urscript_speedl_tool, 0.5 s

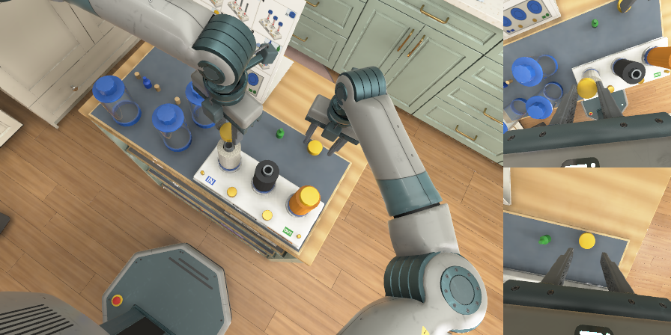R 217 700 290, -1 100 -1, 88 0 -48, 60. L -19 581 269, 0 100 1, 72 0 -69, 40. Base. Camera 785, 5 95 30, 100 -5 0

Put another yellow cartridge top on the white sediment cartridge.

speedl(in_tool([0.019, -0.002, 0.024, 0.00, 0.00, 0.00]), a=5) # right
rq_move(136) # right
speedl(in_tool([-0.012, 0.010, 0.015, 0.00, 0.00, 0.00]), a=5) # left
rq_move(194) # left
set_base([0.000, 0.000, 0.000])
